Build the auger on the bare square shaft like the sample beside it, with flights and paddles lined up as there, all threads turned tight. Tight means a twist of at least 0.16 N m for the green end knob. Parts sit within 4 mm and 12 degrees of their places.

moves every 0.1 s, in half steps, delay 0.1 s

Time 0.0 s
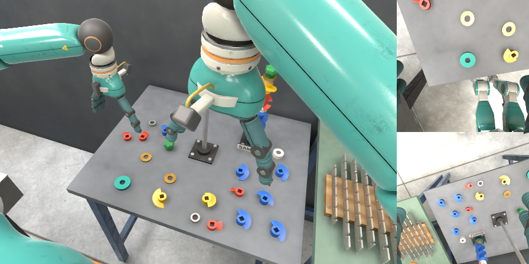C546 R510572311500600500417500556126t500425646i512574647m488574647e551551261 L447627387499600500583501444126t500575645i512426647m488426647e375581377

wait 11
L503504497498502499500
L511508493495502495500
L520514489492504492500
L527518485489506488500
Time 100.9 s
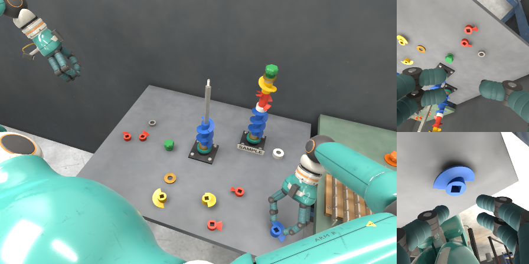C546 R563675331471586459561484422030t500476645i512523646m488524647e580589290 L412620427550587495482516597032t500525630i512476631m488476630e343572366

R489510499
R493516498
R498520499
R500526500
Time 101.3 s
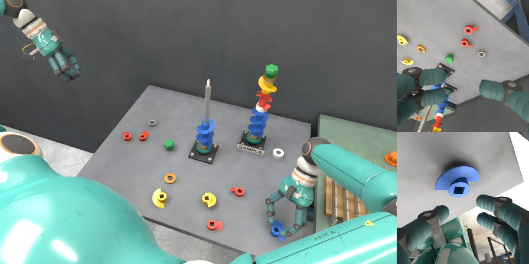C546 R561678331471586459562484423030t500476645i512523646m488524647e580591291 L412620427550587495482516597032t500525630i512476631m488476630e343572366

R500528502
R500526500
R500520500
R500510500502500500500
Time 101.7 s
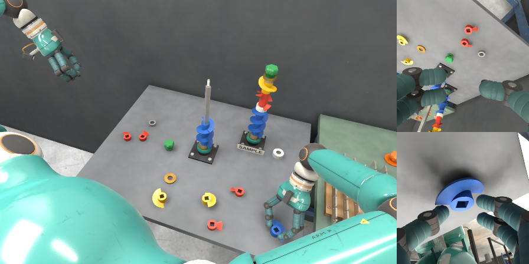C546 R561683331471586458562484423030t500476645i512523646m488524647e580593292 L412620427550587495482516597032t500525630i512476631m488476630e343572366

hold
hold
Rt500504500i500497500m500496500
Rt500505500i500496500m500495500
Rt500505500m500495500
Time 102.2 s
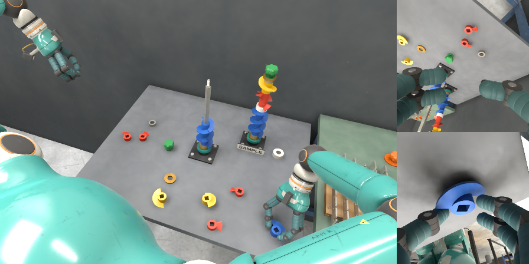C546 R561683331471587459562484423029t500476645i512522646m488523647e580594292 L412620427550587495482516597032t500525630i512476631m488476630e343572366

Rt500504500i500496500m500495500
Rt500502499i500499499m500499499
Rt500505498i500496499m500498499
Rt500508497i500493498m500496498
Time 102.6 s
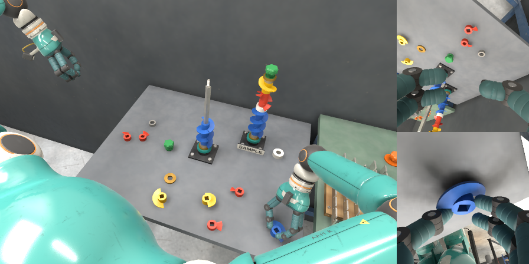C546 R561683331471587459562484423022t500480646i512521647m488517646e580594292 L412620427550587495482516597032t500525630i512476631m488476630e343572366

hold
Ri500491498m500496499
hold
hold
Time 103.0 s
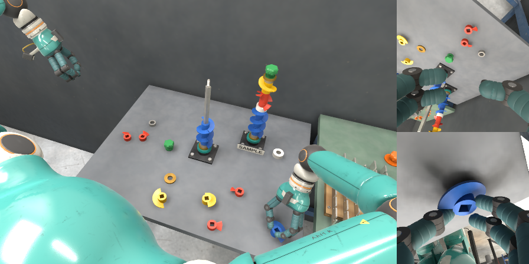C546 R561683331471587459562484423018t500482645i512521647m488513645e580594292 L412620427550587495482516597032t500525630i512476631m488476630e343572366

R500490500i500490497
R500478500
R500466502500496500500
R499460504500490500500
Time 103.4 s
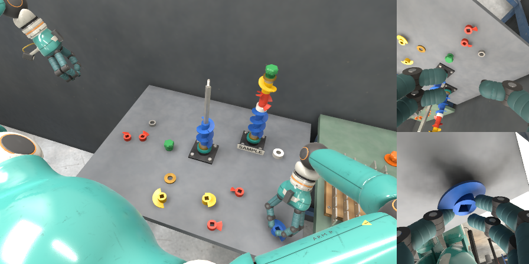C546 R562680331472587459562484423017t500482645i512521647m488512644e580593291 L412620427550587495483516597032t500525630i512476631m488476630e343572366

R500452515500476500500
R499444527500462500500
R497436538500452498500e476468543
R496432542500446498500
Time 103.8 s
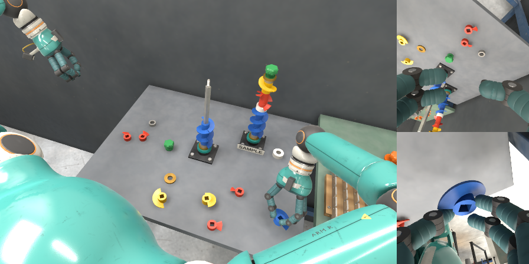C546 R562669335481587454577484438017t500482645i512521647m488512644e579589293 L412620427550587495482516597032t500525630i512476631m488476630e343572366

R495430545500444500500
R494430543500444500500
R492430543500444498500
R491432544500444498500
